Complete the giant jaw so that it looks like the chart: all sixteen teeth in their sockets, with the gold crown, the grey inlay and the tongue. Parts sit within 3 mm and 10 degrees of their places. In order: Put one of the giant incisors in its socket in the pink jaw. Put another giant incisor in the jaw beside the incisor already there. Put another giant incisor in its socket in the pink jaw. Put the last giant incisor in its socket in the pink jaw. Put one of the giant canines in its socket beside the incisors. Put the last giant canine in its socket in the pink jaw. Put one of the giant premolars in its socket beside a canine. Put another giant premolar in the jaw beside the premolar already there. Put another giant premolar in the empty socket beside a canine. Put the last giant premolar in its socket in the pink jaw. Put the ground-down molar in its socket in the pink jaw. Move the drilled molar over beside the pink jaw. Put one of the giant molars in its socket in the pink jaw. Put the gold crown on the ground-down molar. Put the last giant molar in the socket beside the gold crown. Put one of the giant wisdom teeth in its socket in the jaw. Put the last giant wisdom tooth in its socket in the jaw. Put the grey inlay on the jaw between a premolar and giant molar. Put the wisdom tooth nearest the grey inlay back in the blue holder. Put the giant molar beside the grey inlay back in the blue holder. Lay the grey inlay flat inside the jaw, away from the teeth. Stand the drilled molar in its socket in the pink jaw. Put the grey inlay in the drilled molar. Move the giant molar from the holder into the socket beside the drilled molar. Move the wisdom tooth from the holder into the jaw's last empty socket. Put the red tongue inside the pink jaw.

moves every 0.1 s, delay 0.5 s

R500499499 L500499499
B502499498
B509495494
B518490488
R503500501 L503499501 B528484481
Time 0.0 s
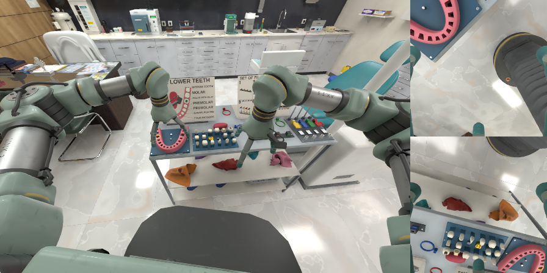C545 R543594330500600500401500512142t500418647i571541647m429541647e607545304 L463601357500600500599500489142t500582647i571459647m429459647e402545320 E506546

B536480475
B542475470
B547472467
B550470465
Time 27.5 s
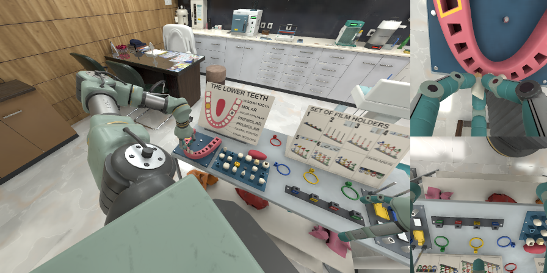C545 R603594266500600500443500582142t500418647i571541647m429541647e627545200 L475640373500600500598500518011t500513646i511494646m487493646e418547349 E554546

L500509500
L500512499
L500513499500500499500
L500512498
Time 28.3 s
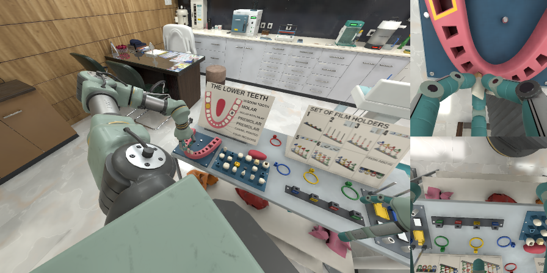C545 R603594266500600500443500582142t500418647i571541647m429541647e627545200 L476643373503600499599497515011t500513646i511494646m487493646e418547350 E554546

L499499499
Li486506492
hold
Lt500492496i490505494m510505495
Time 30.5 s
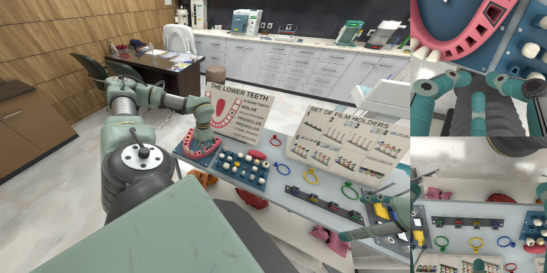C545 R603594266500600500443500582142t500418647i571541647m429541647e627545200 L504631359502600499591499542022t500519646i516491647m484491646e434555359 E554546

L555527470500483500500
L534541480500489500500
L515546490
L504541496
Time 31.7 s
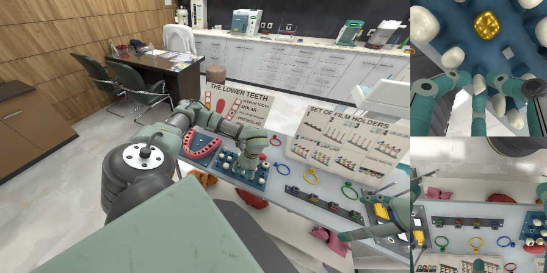C545 R602594265500600500443500582142t500418647i571541647m429541647e626545200 L548649336500600500561500579022t500519646i516491647m483491646e484579363 E554546

Lt500495500i495502500
Lt500495500i495503500m504502500
Lt500495500i495503500m504502500
Lt500500499i500501500m502501500
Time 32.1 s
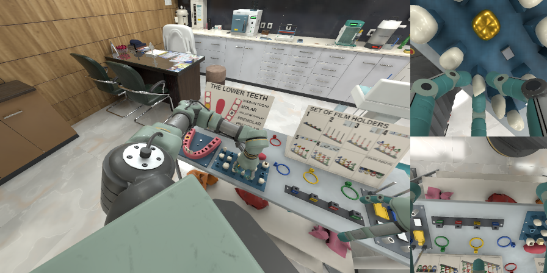C545 R602594266500600500443500582142t500418647i571541647m429541647e626545200 L548649336500600500561500579022t500519646i516491647m483491646e484579363 E554546

Lt500496497i494504496m505503497
Lt500492496i489507493m510506494
L500496499t500490495i487507492m511506493
L500480499t500493497i490505495m509505495
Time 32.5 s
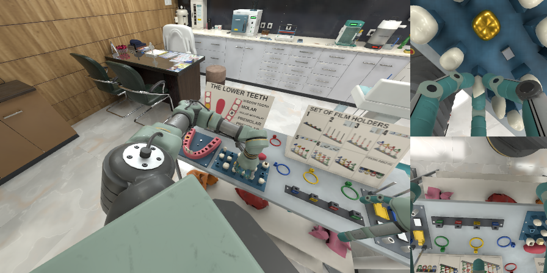C545 R602594266500600500443500582142t500418647i571541647m429541647e626545200 L548649336500600500561500579012t500513647i512493647m487492647e484579363 E554546

L497462500500501500500
L484450506500507500500
L467449514500515500500
L448463523500524500500
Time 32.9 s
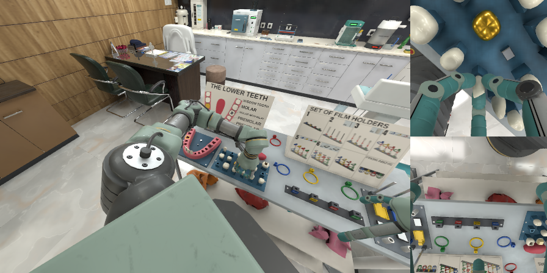C545 R603594266500600500443500582142t500418647i571541647m429541647e626545200 L548649336500600500561500579010t500513646i511494647m488493646e484579363 E554546

L436478530500530500500t500493497i489506494
L429491533500533500500t500492496i488506493m510506494
L427496534500534500500t500493497i489505494m509506495
L427498534500535501500t500492496i488506493m510506494
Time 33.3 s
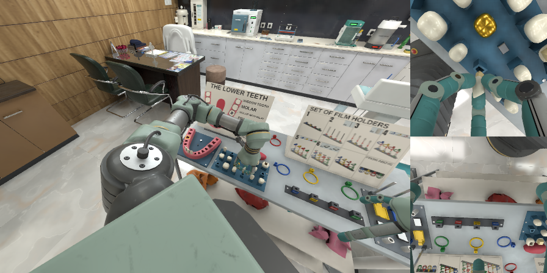C545 R602594266500600500443500582142t500418647i571541647m429541647e626545200 L547639337500600500564500577010t500512646i511494647m488493646e483575364 E554546

L427498534500535501500t500491495i487507492m512507493
L428499533500534501500t500490495m513507493
L431500532500533500500
L437505529500530500500
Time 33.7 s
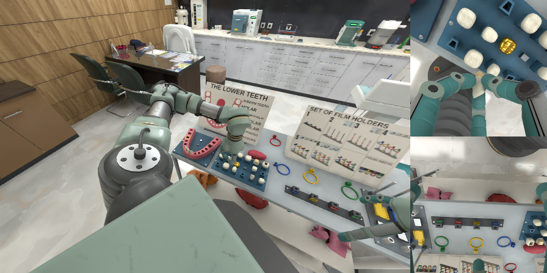C545 R602594265500600500443500582142t500418647i571541647m429541647e626545200 L528632346501600500584500554010t500512646i511494646m488493646e464565367 E554546

L446511525501526500500
L461518517501519500500
L476521510501512500500t500492497i489506494m511507494
L488517505t500494497i491505495m508505495
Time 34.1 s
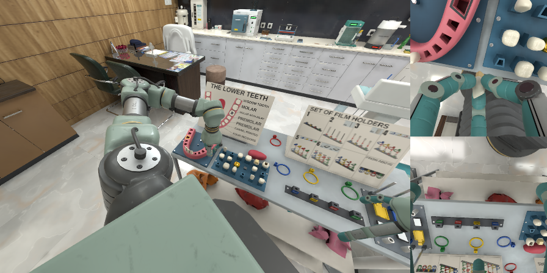C545 R603594266500600500443500582142t500418647i571541647m429541647e626545200 L506632357500600500598500520009t500512646i511494646m488493646e440557362 E554546

hold
L498503500
hold
hold
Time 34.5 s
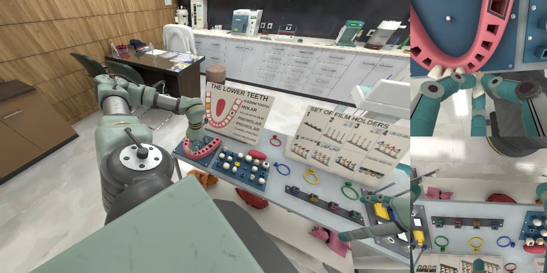C545 R603594266500600500443500582142t500418647i571541647m429541647e627545200 L490636365500600500600500494009t500512646i511494646m488493646e425552355 E554546

hold
L501500499502499503500
L502503499503497506500
L502507499503497506500
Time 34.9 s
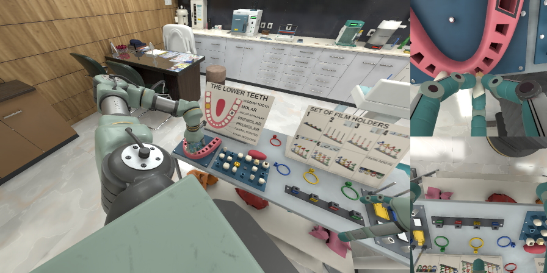C545 R603594266500600500443500582142t500418647i571541647m429541647e627545200 L488639366500600500600500490010t500512646i511494646m488493646e424552354 E554546

L501511498
L500513498
L499514498
L499511498
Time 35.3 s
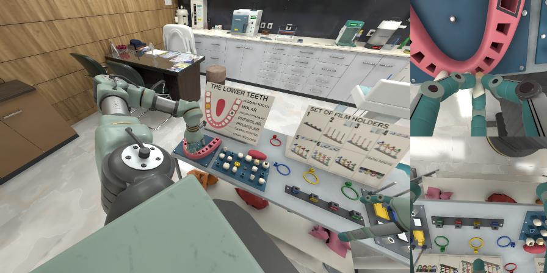C545 R603594266500600500443500582142t500418647i571541647m429541647e627545200 L488640366499600501600501491010t500512646i511494646m488493646e425552354 E554546

L500509499
hold
Li490504495
hold
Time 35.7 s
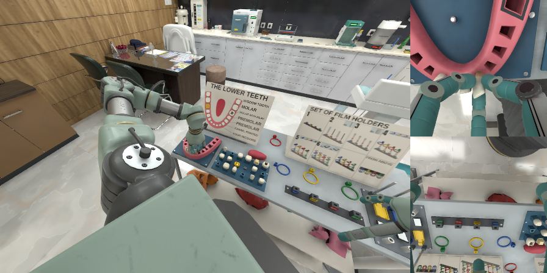C545 R603594266500600500443500582142t500418647i571541647m429541647e626545200 L488643366494600503600506493010t500512646i511494646m488493646e428554356 E554546

Lt500493497i489505494m510506495
Lt500492496i488506493m512507494
Lt500490495i486507492m513508493
Lt500493497i490505495m510506495
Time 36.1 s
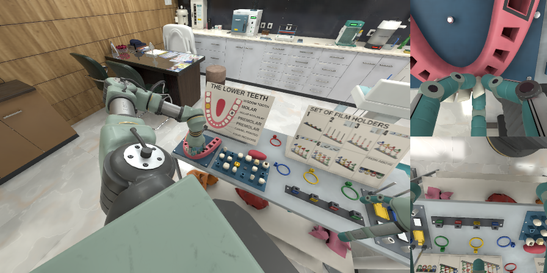C545 R603594266500600500443500582142t500418647i571541647m429541647e627545200 L488646366494600503600506493010t500512646i511494646m488493646e429555357 E554546

Lt500498499i496502498m503502498
L500498498t500501500i501500500m499500500
L500497498t500502500i502499500m498499500
L500494498t500503500i503498500m497498500
L500481499500501500500t500504500i503498500m496498500
L504467500500502500500t500506500i505497500m496497500
L520459503500508500500m498498500
L539462505499516499500
L557473509498523499500e542510521
L566485511497527498500m499500501e555511524
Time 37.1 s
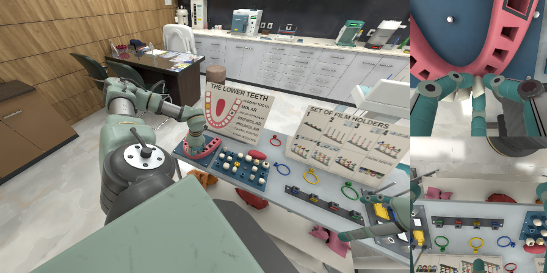C545 R603594266500600500443500582142t500418647i571541647m429541647e627545200 L488646366494600503600506493016t500515646i513492646m485492646e429555357 E554546

L571493513497528498500
L571498512498529498500t500501501
L567506511499527497500
L559516509499525497500
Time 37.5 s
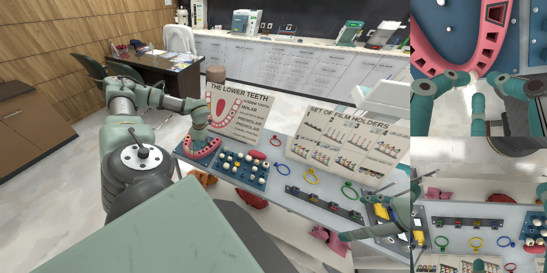C545 R603594266500600500443500582142t500418647i571541647m429541647e627545200 L495635367495600503599505484025t500520646i517490646m483490646e430554358 E554546

L542529506499518498500
L525538503
L511539501
L503534500
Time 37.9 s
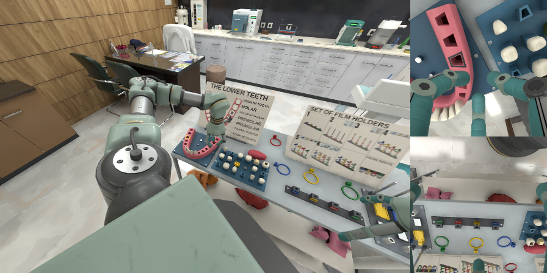C545 R603594266500600500443500582142t500418647i571541647m429541647e626545200 L516633371498600501589502455026t500521647i518489647m482489647e446557364 E554546

L501522499
hold
hold
hold
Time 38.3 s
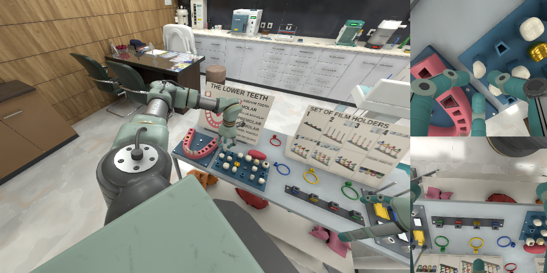C545 R603594265500600500443500582142t500418647i571541647m429541647e626545200 L529642374499600499579500439026t500521647i518489647m482489647e461562367 E554546

hold
hold
Lt500495500i497502500m504502500
Lt500494500i496503500m505503500
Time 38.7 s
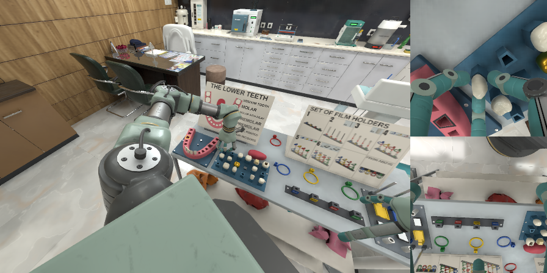C545 R603594265500600500443500582142t500418647i571541647m429541647e626545200 L530649374500600500579500439026t500521647i518489647m482489647e464566366 E554546

Lt500494500m505503500
Lt500494500i496503500m505503500
Lt500494500i496503500m505503500
Lt500497498i497502498m504502498
Lt500494496i491505495m509505494
Lt500490494i487508492m514508491
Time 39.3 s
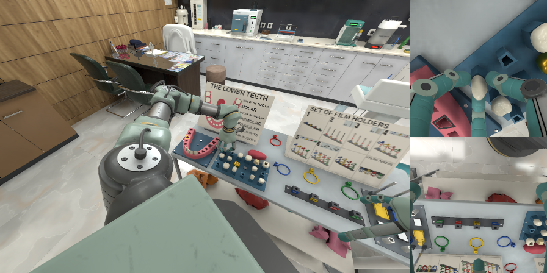C545 R603594265500600500443500582142t500418647i571541647m429541647e626545200 L530649374500600500579500439020t500518647i516491647m484491647e464566366 E554546

L499495499t500489494i486507492m514508491
L499479498m513508492
L497461498500499500500
L484450495500490500500
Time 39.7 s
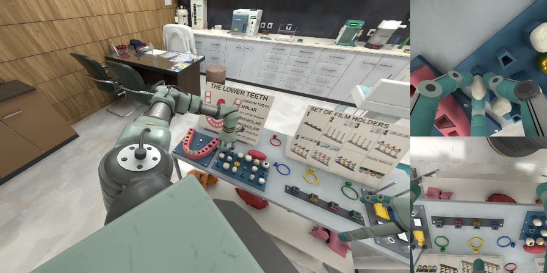C545 R603594266500600500443500582142t500418647i571541647m429541647e626545200 L530649374500600500579500439015t500514648i514492647m487492648e464566367 E554546

L468450493500479500500
L450463489500467500500
L439478488500460500500
L434491487500456500500
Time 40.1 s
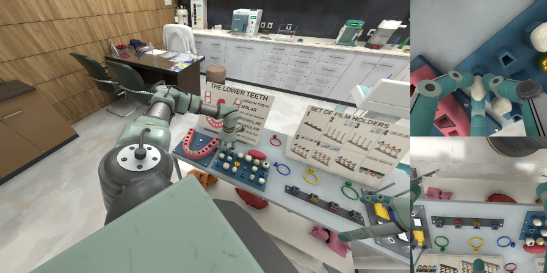C545 R603594265500600500443500582142t500418647i571541647m429541647e626545200 L530648374500600500579500439013t500513646i513493646m488492646e464566366 E554546

L434498487500456500500
L441504488500460500500
L449510489500466500500
L463518492500475501500
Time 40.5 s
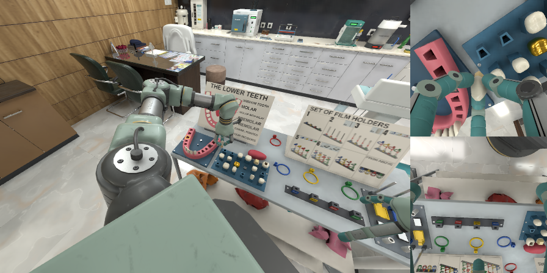C545 R602594265500600500443500582142t500418647i571541647m429541647e626545200 L523634373500600500588500452013t500513646i513493646m488492646e454559366 E554546

L476522494499484501500
L488518496
hold
L498503499500499500500
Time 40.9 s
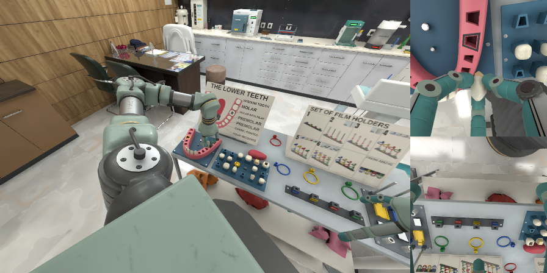C545 R603594266500600500443500582142t500418647i571541647m429541647e627545200 L503632369501600500600499497013t500513646i513493646m488492646e435555360 E554546

hold
Li486506492m513509492
hold
L500498498501500500500
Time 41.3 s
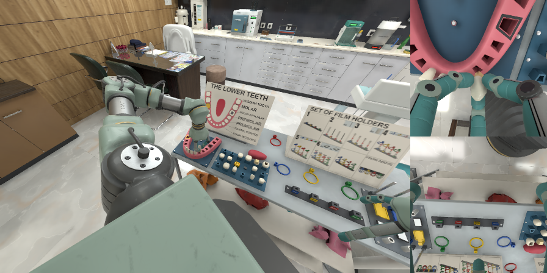C545 R603594266500600500443500582142t500418647i571541647m429541647e627545200 L494639367500600500598500519013t500513646i513493646m488492646e429554357 E554546

L501500499501498502500
L501502499502496504500
L501506499
L500510498501498503500
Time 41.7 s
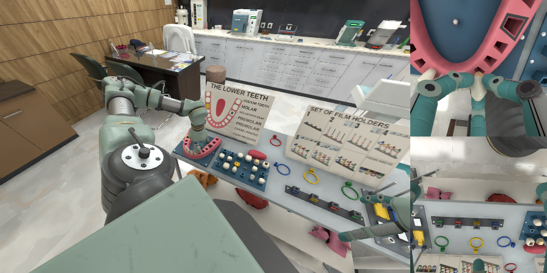C545 R603594266500600500443500582142t500418647i571541647m429541647e627545200 L493640367500600499598500520013t500513646i513493646m488492646e429554357 E554546

L500513498
L500514498
L500512499
L500509499
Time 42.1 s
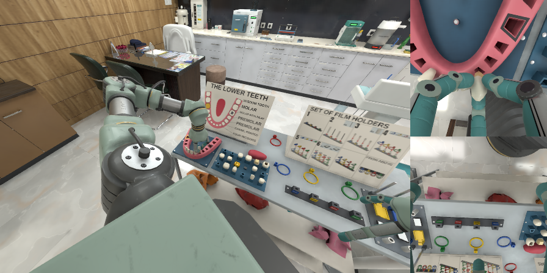C545 R603594266500600500443500582142t500418647i571541647m429541647e627545200 L493640367498600500598501521013t500513646i513493646m487493646e430554357 E554546

hold
hold
hold
hold
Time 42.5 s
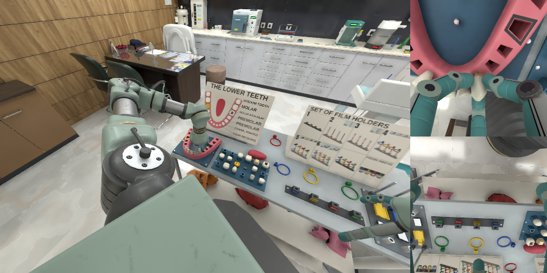C545 R603594266500600500443500582142t500418647i571541647m429541647e627545200 L493644367496600501597504523013t500513646i513493646m487493646e432556358 E554546

Lt500495498i493503497m507504497
L500497499t500499500i499500500m501500500
Lt500502500i501499500m499499500
L500493498t500503500i502499500m498499500
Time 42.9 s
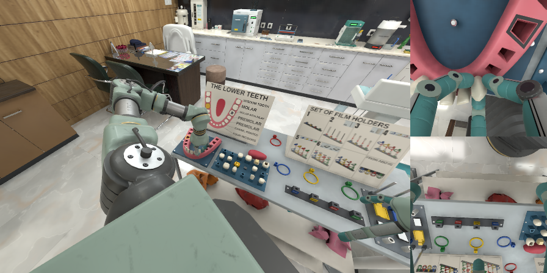C545 R603594266500600500443500582142t500418647i571541647m429541647e627545200 L493647367496600501597504523012t500513646i513493646m487493646e433557359 E554546

L504480496500498500500t500504499i503498499m497499499
L512466491500497500500i503498500m497498500
L532464481501493499500t500503500i502499500
L551472469501489499500t500503500m498499500e539510516
L568484461500486499500t500502501e560517522
L575492457500484499500
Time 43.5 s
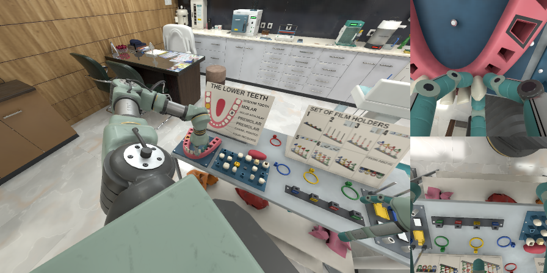C545 R603594266500600500443500582142t500418647i571541647m429541647e627545200 L493646367496600501597504523017t500515647i515492646m486491647e433557359 E554546

L577496456500483499500i501499500
L577497455500483498500
L577498454500483498500
L576498454500483498500
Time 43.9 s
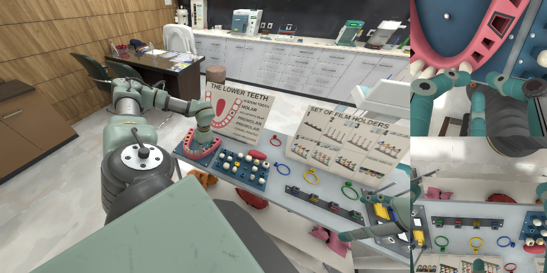C545 R603594266500600500443500582142t500418647i571541647m429541647e627545200 L501637363497600501596503529023t500519646i517490646m483490647e436557360 E554546

L575501455500483498500
L572505457500484498500
L559517465500487498500
L543529474500490499500
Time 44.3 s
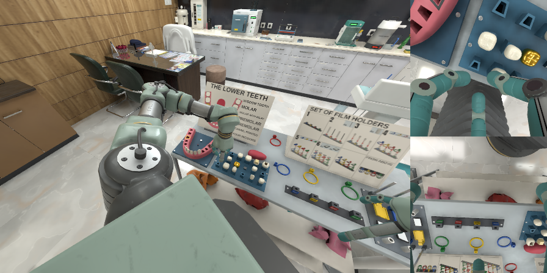C545 R603595266500600500443500582142t500418647i571541647m429541647e626545200 L524636350497600501589502545025t500520647i518490646m482490646e458564366 E554546

L524536485
L510535492
L502524497
hold
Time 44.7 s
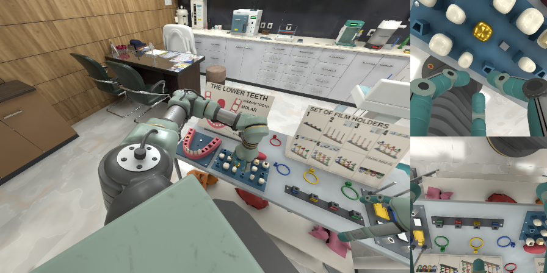C545 R603594266500600500443500582142t500418647i571541647m429541647e626545200 L547636337499600500580501560025t500520647i518489646m482490646e484571365 E554546

hold
hold
L500499499
hold
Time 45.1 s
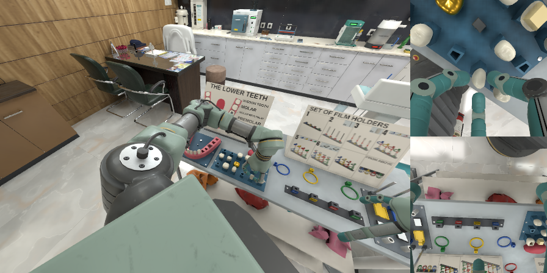C545 R602594266500600500443500582142t500418647i571541647m429541647e626545200 L558646331499600500574501567025t500520647i518489646m482490646e495579361 E554546

Lt500495499i497502500m503502500
Lt500494499m504502500
Lt500495500i497502500m504502500
Lt500496500i496502500m504502500
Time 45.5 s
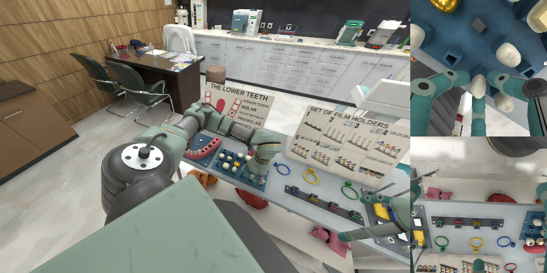C545 R602594266500600500443500582142t500418647i571541647m429541647e626545200 L558649330500600500574500567025t500520647i518489646m482490646e495581360 E554546

Lt500501500m504503500
Lt500499500i499500500m501501500
Lt500495498i495503497m506503497
Lt500490496i490506494m510506494
L499496499t500489494i487508492m514507491
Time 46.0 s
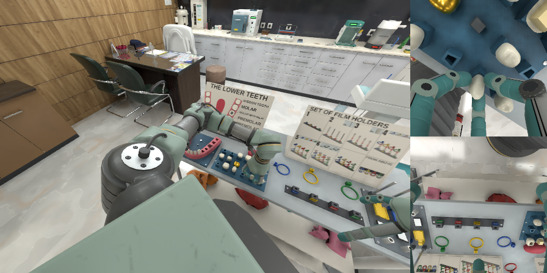C545 R602594266500600500443500582142t500418647i571541647m429541647e626545200 L558649331500600500574500567018t500516646i516491646m485491647e495581360 E554546

L499480499m513507492
L497462500t500490495
L485447507500504500500
L470444515500509500500
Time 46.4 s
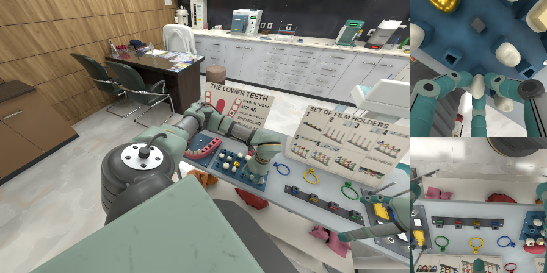C545 R602594266500600500443500582142t500418647i571541647m429541647e626545200 L558649330500600500574500567016t500515647i515492647m486492647e495581360 E554546

L450457526500514500500
L436474534500518500500
L426489538500521500500
L423496540500522500500
